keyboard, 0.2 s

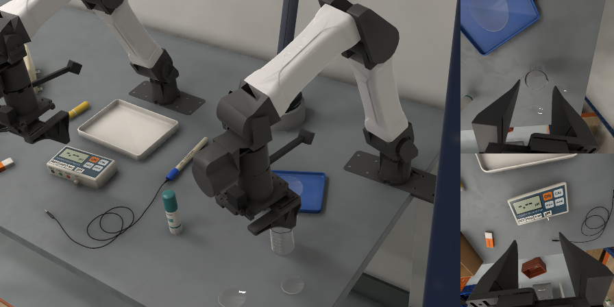R -453 805 1087, 0 100 -3, 84 -1 -55, 75. L -4 843 844, 2 100 2, 61 0 -79, 59. Camera 1712, -7 64 77, 99 11 0

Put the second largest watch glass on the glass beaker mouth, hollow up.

L> a1 f7 s1 i2 l2 x1
